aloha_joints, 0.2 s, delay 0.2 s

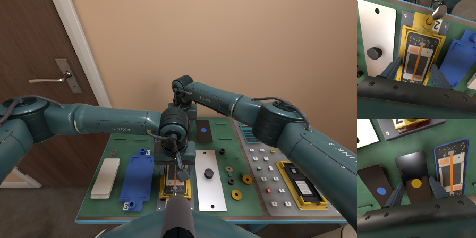R joints 75 1 -84 47 -105 84 -133, 571 -14 19, 0 1 -100, 3 100 1, 64. L joints 78 19 -94 109 -104 86 -89, 359 9 48, 1 0 -100, 0 100 0, 77. Torso joints 372. Base. Head 0 43. Camera 112 0 502, 73 0 -68, 0 -100 0
[1.367, 0.326, -1.649, 1.900, -1.807, 1.495, -1.549, 0.70, 1.302, 0.022, -1.458, 0.822, -1.831, 1.461, -2.319, 0.59, 0.372, 0.000, 0.000, 0.000, -0.001, 0.751]

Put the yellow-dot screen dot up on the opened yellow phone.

[1.397, 0.342, -1.622, 1.926, -1.769, 1.521, -1.546, 0.59, 1.328, 0.046, -1.449, 0.876, -1.819, 1.495, -2.293, 0.53, 0.372, 0.000, 0.000, 0.000, -0.002, 0.751]
